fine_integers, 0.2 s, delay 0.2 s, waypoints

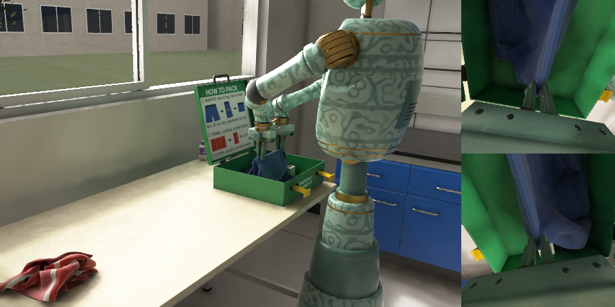R 408 -168 157, -1 0 -100, 100 -2 -1, 10. L 413 -3 157, 1 0 -100, -100 2 -1, 10. Base. Camera -520 1613 684, 54 -80 -27, -82 -57 3
40752,-16756,15682,-22396,-21976,86,995,41338,-336,15694,-21990,22364,-63,955,0,0,0

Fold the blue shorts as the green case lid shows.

40011,-16794,14839,-22395,-21975,89,511,40605,-233,14952,-22134,22309,-104,617,-2,-48,-1
